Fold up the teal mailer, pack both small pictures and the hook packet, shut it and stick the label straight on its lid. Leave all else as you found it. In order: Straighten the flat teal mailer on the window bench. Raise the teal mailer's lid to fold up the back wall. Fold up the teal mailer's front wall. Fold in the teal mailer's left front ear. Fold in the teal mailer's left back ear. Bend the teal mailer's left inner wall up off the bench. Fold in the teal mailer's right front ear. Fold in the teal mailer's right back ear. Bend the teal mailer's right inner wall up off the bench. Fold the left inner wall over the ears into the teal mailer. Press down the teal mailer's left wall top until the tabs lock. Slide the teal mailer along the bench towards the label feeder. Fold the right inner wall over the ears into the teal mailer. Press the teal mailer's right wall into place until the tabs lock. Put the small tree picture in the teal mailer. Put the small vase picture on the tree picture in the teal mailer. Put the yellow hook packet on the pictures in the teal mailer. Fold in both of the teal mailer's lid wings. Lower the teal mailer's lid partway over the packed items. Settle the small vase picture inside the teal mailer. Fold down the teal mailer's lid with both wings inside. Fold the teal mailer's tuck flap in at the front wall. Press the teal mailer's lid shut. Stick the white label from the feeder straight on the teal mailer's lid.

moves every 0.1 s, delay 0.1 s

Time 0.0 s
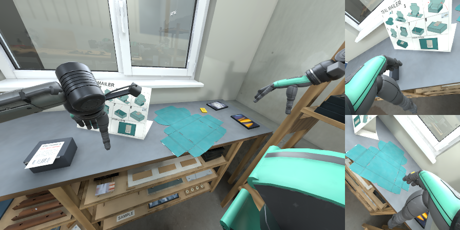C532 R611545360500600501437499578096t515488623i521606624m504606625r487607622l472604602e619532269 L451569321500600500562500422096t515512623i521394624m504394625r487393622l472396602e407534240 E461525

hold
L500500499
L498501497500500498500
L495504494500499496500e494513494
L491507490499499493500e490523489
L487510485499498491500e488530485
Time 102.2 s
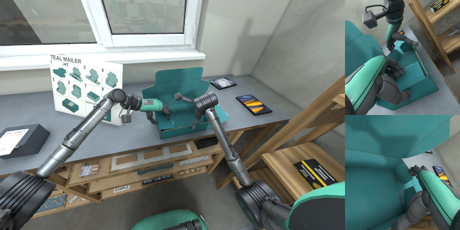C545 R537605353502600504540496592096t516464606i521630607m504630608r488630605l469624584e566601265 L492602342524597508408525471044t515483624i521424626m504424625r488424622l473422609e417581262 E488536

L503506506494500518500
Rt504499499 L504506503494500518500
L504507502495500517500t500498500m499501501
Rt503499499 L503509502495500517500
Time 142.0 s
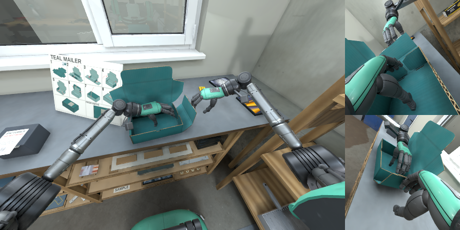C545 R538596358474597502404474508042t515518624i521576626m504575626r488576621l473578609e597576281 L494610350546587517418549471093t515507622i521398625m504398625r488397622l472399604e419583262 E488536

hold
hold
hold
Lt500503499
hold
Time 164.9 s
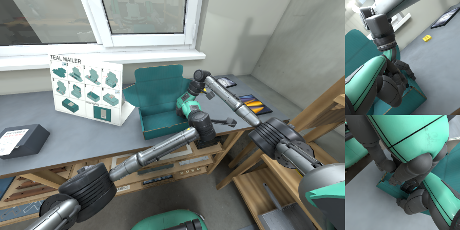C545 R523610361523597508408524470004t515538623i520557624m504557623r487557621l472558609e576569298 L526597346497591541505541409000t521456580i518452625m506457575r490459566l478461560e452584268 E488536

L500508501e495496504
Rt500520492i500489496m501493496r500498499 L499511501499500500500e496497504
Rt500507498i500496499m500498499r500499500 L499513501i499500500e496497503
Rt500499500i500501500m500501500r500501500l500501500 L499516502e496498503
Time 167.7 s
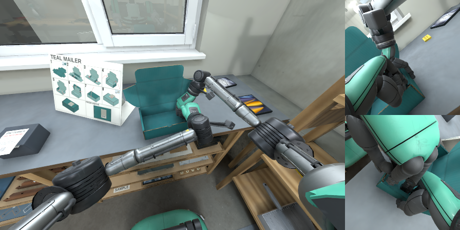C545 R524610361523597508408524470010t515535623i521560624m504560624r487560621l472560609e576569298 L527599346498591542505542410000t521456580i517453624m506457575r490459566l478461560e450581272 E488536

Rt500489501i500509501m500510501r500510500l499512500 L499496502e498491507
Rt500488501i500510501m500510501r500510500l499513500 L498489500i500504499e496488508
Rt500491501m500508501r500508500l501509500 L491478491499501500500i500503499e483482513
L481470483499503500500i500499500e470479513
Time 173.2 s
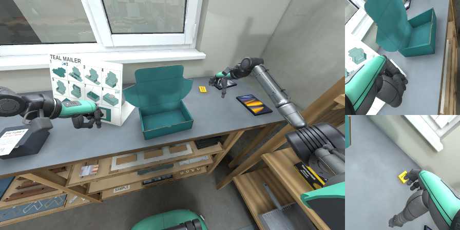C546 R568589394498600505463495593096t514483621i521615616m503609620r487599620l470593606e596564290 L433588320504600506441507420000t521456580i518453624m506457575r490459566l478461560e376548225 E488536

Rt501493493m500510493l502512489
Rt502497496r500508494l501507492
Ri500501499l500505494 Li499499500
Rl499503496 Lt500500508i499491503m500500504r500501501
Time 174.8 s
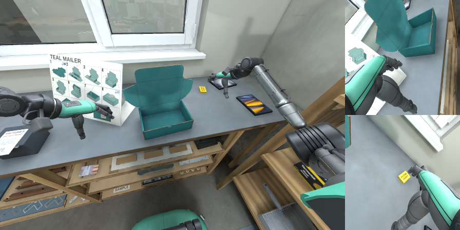C546 R568589394498600505463495593096t515464606i521630607m504630608r487631604l469625583e596564290 L433588320504600506441507420096t515513623i521395624m504394625r488393621l472396602e376548225 E488536

Re481517503
Re476519504
Re475517504
R499500500e473516505
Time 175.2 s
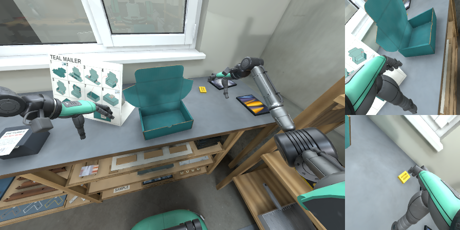C545 R568589394498600505463494593096t515464606i521630607m504630608r487631604l469625583e590570291 L433589320504600506441507420096t515512623i521395624m504394625r488393621l471396602e376548225 E488536

Re472513505
Re471511505
hold
R500500499e491503502
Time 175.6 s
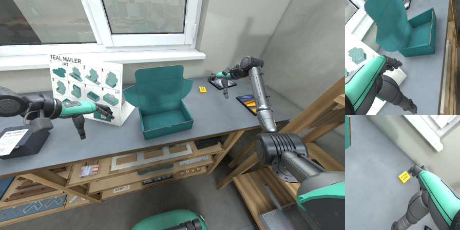C545 R568590394498600505463494593096t515464606i521630607m504630608r487631604l469625583e578575293 L433589320504600506441507420096t515512623i521395624m504394625r488393621l471396602e376548225 E488536

hold
hold
hold
B500499501
B503494505
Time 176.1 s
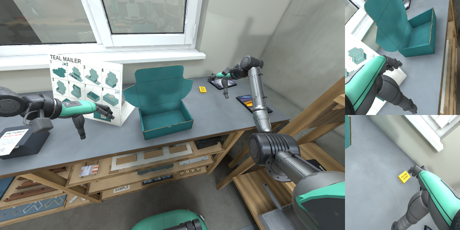C546 R568590394498600505463495593096t515464606i521630607m504630608r487631604l469625583e576576293 L433589320504600506441507420096t515512623i521395624m504394625r488393621l471396602e376548225 E488536

B509483514
B515470525
B521458534
B526449541
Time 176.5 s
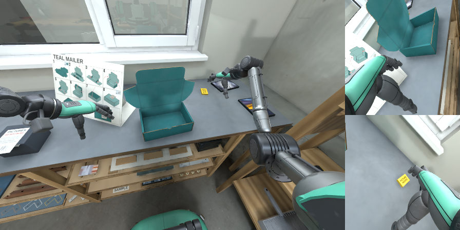C545 R568589394499600506463494593096t515464606i521630607m504630608r487631604l469625583e577576294 L433589320504600506441507420096t515512623i521395624m504394625r488393621l471396602e377548226 E488536

B529444546
B530442548
B530443547
B528447544
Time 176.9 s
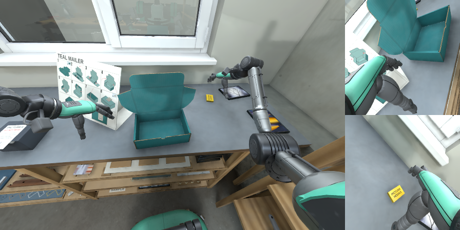C546 R568590394498600505463495593096t515464606i521630607m504630608r487631604l469625583e576576293 L433589320504600506441507420096t515512623i521395624m504394625r488393621l471396602e376548225 E488536

B524454539
B519463532
R498497498500500500500 B513474522
B507486511
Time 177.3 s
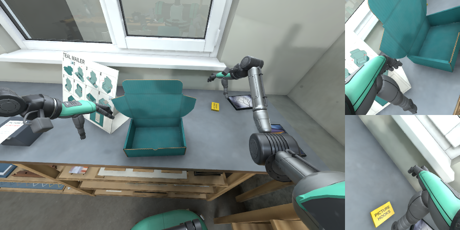C546 R568590394498600505463495593096t515464606i521630607m504630608r487631604l469625583e575576292 L433589320504600505441506420096t515512623i521395624m504394625r488393621l471396602e375548224 E488536

hold
hold
hold
hold
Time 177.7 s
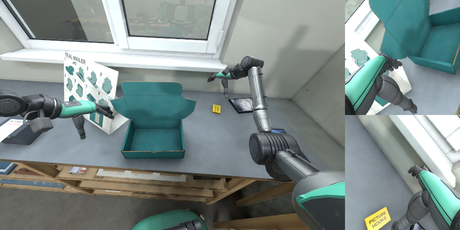C546 R568590394498600505463495593096t515464606i521630607m504630608r487631604l469625583e576576293 L433589320504600506441507420096t515512623i521395624m504394625r488393621l471396602e376548225 E488536

R501501501
hold
hold
hold
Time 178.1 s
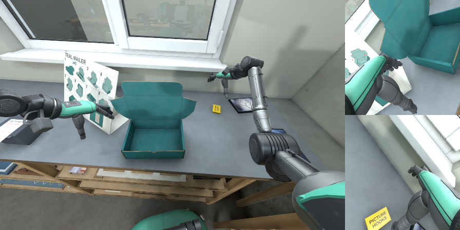C546 R568590394498600505463495593096t515464606i521630607m504630608r487631604l469625583e576576293 L433589320504600506441507420096t515512623i521395624m504394625r488393621l471396602e376548225 E488536

hold
R500498500 L500498500
Re501506503 Le499505501
Re501511505 Le498509502
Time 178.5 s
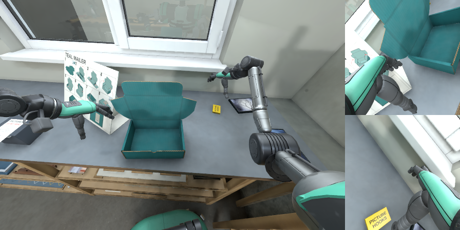C545 R568589394498600505463495593096t515464606i521630607m504630608r487631604l469625583e576576293 L433588320504600506441507420096t515512623i521395624m504394625r488393621l471396602e376548225 E488536

R500500500e502516507 Le497513503
Re502516509 L500497501e497514503
Re502518510 Le497517504
Re502518511 Le497518505
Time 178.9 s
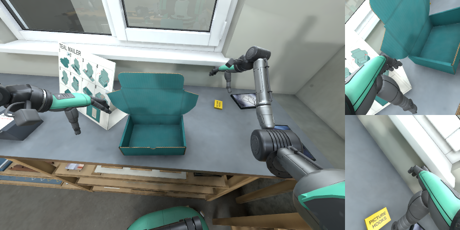C547 R569582391498600505463495593096t515464606i521630607m504631608r487631604l469625583e577574293 L434581317504600506441507420096t515512623i521395624m504394625r488393621l471396602e376545223 E488536

Re502518512 Le497517505
R500499500e501517512 L501499499e497517505
Re501515511 Le498517505
R501499500e501512509 L500499500e498514505
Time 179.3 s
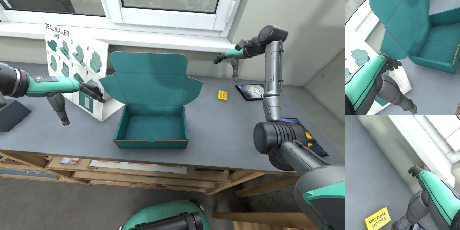C550 R570571385498600505464495593096t515464606i521630607m504631608r487631604l469625583e579570292 L435570312504600506441507420096t515512623i521395624m504394625r488393621l471396602e375541220 E488536

R501500500e501509507 L500500500e499511504
Re500506504 Le499507503
hold
hold
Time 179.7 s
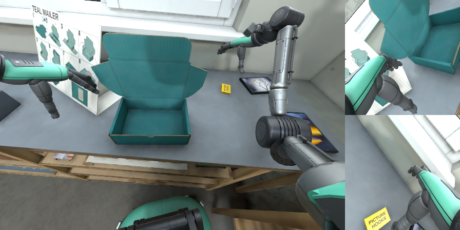C552 R571564382498600505464495593096t515464606i521630607m504631608r487631604l469625583e580568291 L436563309504600506440507420096t515512623i521395624m504394625r488393621l471396602e375539219 E488536

hold
hold
hold
R521506494500503500500t500503503i500497503m500497503r500497503l501498503
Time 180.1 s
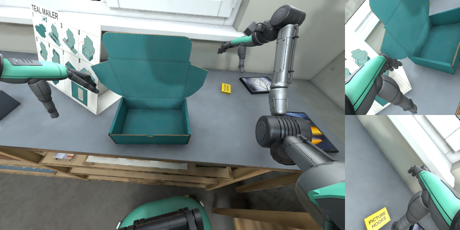C552 R571564382498600505464495593096t515464606i521630607m504631608r487631604l469625583e580568292 L436563309504600506440507420096t515512623i521395624m504394625r488393621l471396602e375539219 E488536

R543511488499505500500t500504503i500497502m500498501
R557513484499507500500t500502502m500498502r500498502
R556513484499506500500t500503502i500497501
R555513484499506499500t500508505i500495503m500497501
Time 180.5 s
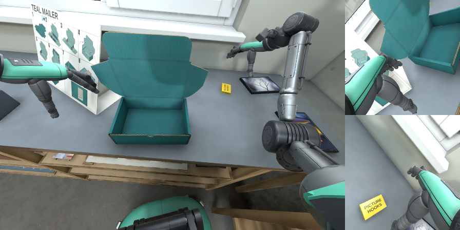C552 R585567378498600504469495595096t515467609i521627609m504628609r487628607l470623586e586570287 L436563309504600506440507420096t515512623i521395624m504394625r488393621l471396602e375539219 E488536

R554514485499507499500t499500500i500501500m501500500
R555513485499507500500t500503502i500499501m500498501
R555514486499507500500t500495498i500503499m500501501
R554515492499506499500t500497498
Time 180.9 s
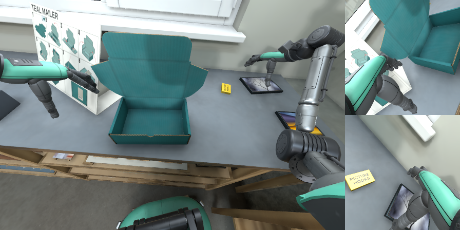C552 R607573372499600504478496598096t515470611i521625610m504627610r487628607l470623586e595571281 L436563309504600506440507420096t515512623i521395624m504394625r488393621l471396602e375539219 E488536

R549518502499506499500m500501500
R533519523
R515518538500502499500
R503511531
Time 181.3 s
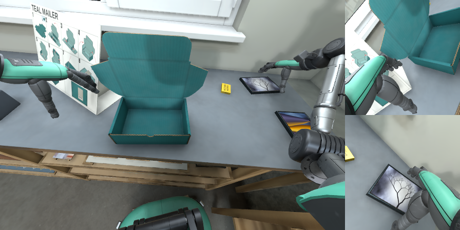C552 R626580373499600502486498599096t515467609i521627610m504628611r487628607l470623586e599566281 L436563309504600506440507420096t515512623i521395624m504394625r488393621l471396602e375539219 E488536

R499504514
hold
hold
R499507503
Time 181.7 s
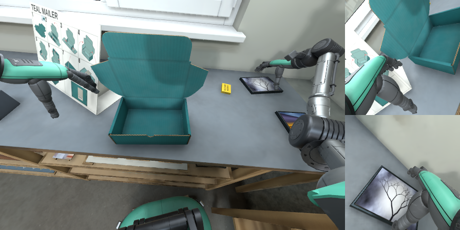C552 R628583381499600502486498599096t515467609i521627610m504628611r487628607l470623586e598560286 L436563309504600506440507420096t515512623i521395624m504394625r488393621l471396602e375539219 E488536

R499515506 L500500500
R499520505
R500519501
R500515499
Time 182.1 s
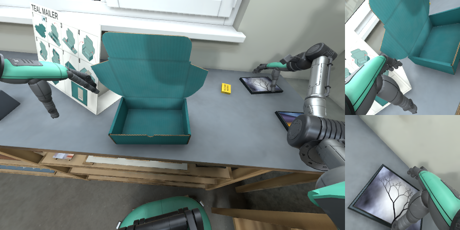C552 R627588383500600502486498599096t515467609i521627610m504628611r487628607l470623586e597561286 L436563309504600506440507420096t515512623i521395624m504394625r488393621l471396602e375539219 E488536

R500511499
R500508500
R500508500
hold
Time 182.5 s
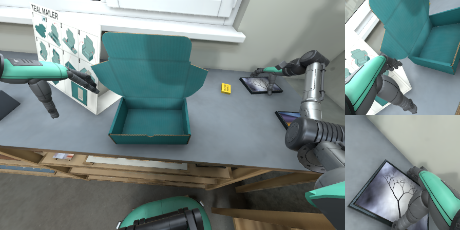C552 R628593383500600503486497599096t515466608i521627610m504628611r487628607l470623586e596563285 L436563309504600506440507420096t515512623i521395624m504394625r488393621l471396602e375539219 E488536

hold
Rt500502502
hold
Rt500503502
R500498500
R500493500
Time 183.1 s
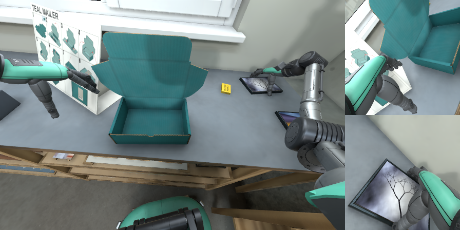C552 R628593383500600502486498599096t515465608i521627610m504628611r487628607l470623586e597563286 L436563309504600506440507420096t515512623i521395624m504394625r488393621l471396602e375539219 E488536

R500493501t501503502
Rt500501501
Rt500499500
Rt500501501i500496503m500497502r500497503l501498503
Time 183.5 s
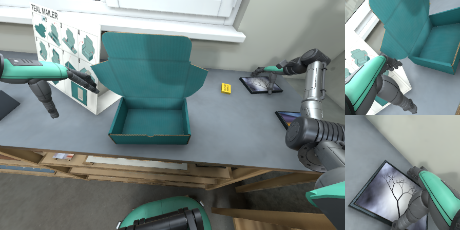C552 R627591383500600502486498599096t515468610i521627610m504628611r487628607l470623586e597562285 L436563309504600506440507420096t515512623i521395624m504394625r488393621l471396602e375539219 E488536

Rt500504503i500493505m500495504r500494504l501496504
Rm500495504r500494504l501495505
Rt500503503i500495504m500495504r500494504l501495505
Rt500497498i500495504m500495504r500496503l500494505
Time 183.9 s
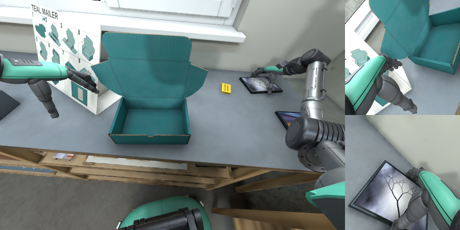C552 R627591383500600503486497599096t515470612i521621614m504623614r487623611l472617592e597562285 L436563309504600506440507420096t515512623i521395624m504394625r488393621l471396602e375539219 E488536

Ri500499501m500495504r500496503l500495504
Ri500500499m500495503r500496503l500495504
Rm500495503r500496503l500495504
Rm500495503r500496503l500495503
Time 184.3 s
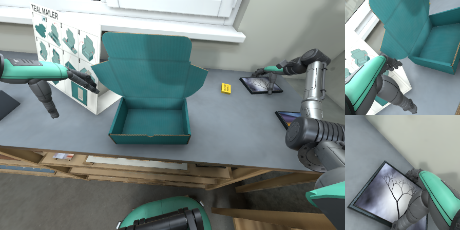C552 R627591383500600503486497599096t515468610i521619616m504618619r487618615l472611598e597562285 L436563309504600506440507420096t515512623i521395624m504394625r488393621l471396602e375539219 E488536

Rm500495503r500496503l500495504
Ri500501499m500494503r500495503l500495503
Rm500493503r500495503l500498502
Ri500502499m500493503r500499500
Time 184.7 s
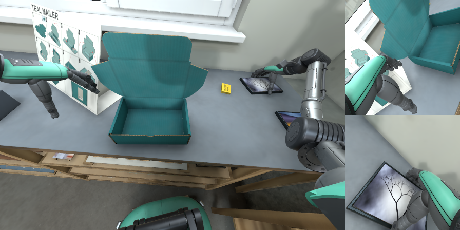C552 R628591383500600503486497599096t515467610i521620615m504616621r487614618l472604602e597562285 L436563309504600506440507420096t515512623i521395624m504394625r488393621l471396602e375539219 E488536

Ri500502499m500493503l500499501
Rm500492503l500496502
Rm500492503l500496502
Rm500491503r500501500l500498501
Rl500502499
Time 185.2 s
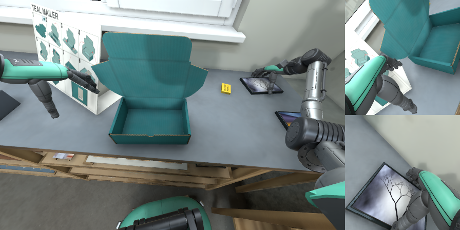C552 R628590383500600504486496599096t515467610i521622613m504613623r487613618l472599605e597562285 L436563309504600506440507420096t515512623i521395624m504394625r488393621l471396602e375539219 E488536

Rm500491502
hold
hold
Rl500504498
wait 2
Rt500504503i500498501m500496501r500498501l500504497
Rt500511507i500494503m500493501r500497501
Rt500512507i500493503
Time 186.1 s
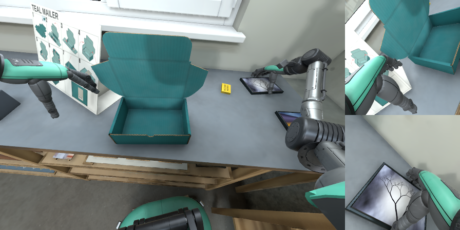C552 R628590383500600504486496599096t515468611i521621614m504612623r487613619l472606601e597563285 L436563309504600506440507420096t515512623i521395624m504394625r488393621l471396602e375539219 E488536

Rt500506502i500497501
Rt497503501i500498501m500488503r501495502l499502499
Rm501485504
Rt495503501i500497502r501493502
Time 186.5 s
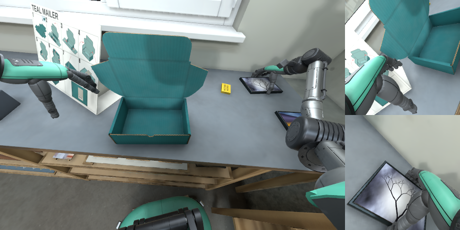C552 R628590383500600503486497599096t517475615i521617616m504615622r487615618l472606601e597562286 L436563309504600506440507420096t515512623i521395624m504394625r488393621l471396602e375539219 E488536

hold
Rt495504501i500496502m501484503r501492502
R499503500
R499497500t495505502i500495502m501483503
R500491500
R500485501t494506502i500494502m501482503
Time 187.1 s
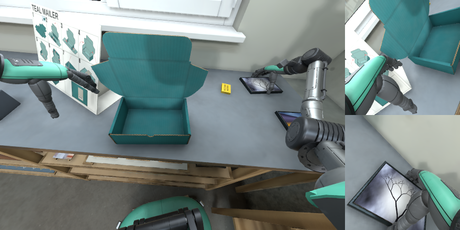C552 R627590383500600503486497599096t517475616i521616617m504615623r487614618l471607600e597562286 L436563309504600506440507420096t515512623i521395624m504394625r488393621l471396602e375539219 E488536

R500483500
R500488499t493506502i500493503m501481503r501491503
Rt492507502m501480503
hold
